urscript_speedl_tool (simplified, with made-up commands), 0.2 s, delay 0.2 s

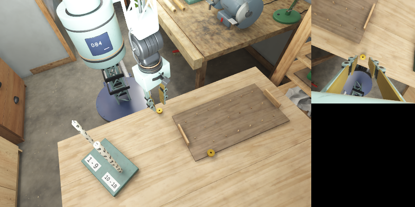R -76 725 518, 0 100 0, -80 0 -60, 46. Camera 805, -10 81 58, 99 12 0

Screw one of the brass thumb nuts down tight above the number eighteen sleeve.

speedl(in_tool([0.000, -0.003, 0.003, -0.01, -0.01, -0.01]), a=5)
rq_move(189)
